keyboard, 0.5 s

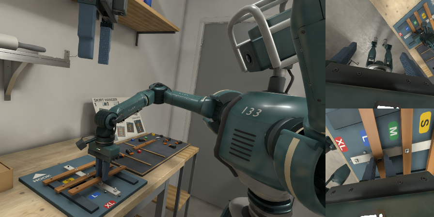R -176 366 639, 1 100 0, -87 1 50, 21. L -125 -30 351, 0 100 0, -9 0 100, 110. Base. Camera 425, 2 15 99, 99 -13 0

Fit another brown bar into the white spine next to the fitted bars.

R> f19 w1 x9
